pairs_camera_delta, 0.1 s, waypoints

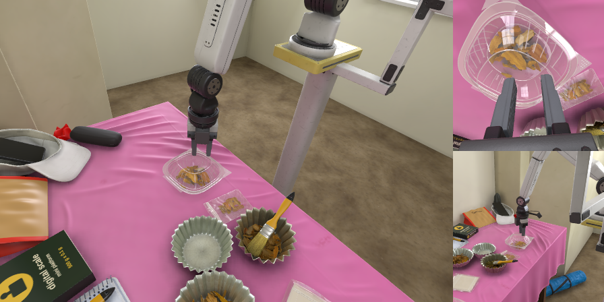R -64 -1 657, -10 76 65, 99 4 10, 25. Camera 523, 10 -76 -65

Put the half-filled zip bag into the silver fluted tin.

position x=+17 y=+22 z=-44 rotation rx=+4.1 ry=-31.2 rz=-26.7
